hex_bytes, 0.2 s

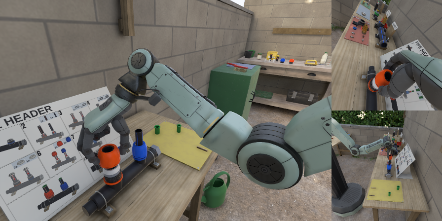R -155 316 379, 0 100 0, -90 0 -43, 52, tips 20 18 148, 31 89 150, 8 89 150, -13 52 67. Base. Camera 475, 1 43 90, 100 -2 0

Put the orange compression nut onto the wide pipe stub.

7FE7F5864803802735AC9800800800800800800800800800800800800800800800
